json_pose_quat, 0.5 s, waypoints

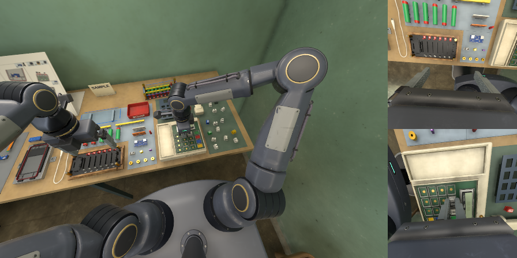R 376 -35 53, 0 0 -100, 100 1 0, 12. L 301 265 178, 0 0 -100, 0 -100 0, 110. Base. Head -12 57. Camera 40 -13 606, 53 -11 -84, -20 -98 0
{"right": {"position": [0.376, -0.035, 0.053], "rotation": [0.003, -0.703, -0.711, 0.000], "gripper": 0.012}, "left": {"position": [0.301, 0.265, 0.178], "rotation": [0.000, -1.000, 0.000, 0.001], "gripper": 0.110}, "base": [0.000, 0.000, 0.000], "head": [-0.203, 0.999]}

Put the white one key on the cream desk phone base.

{"right": {"position": [0.375, -0.039, 0.070], "gripper": 0.027}, "left": {"rotation": [0.001, -1.000, 0.000, 0.001]}}
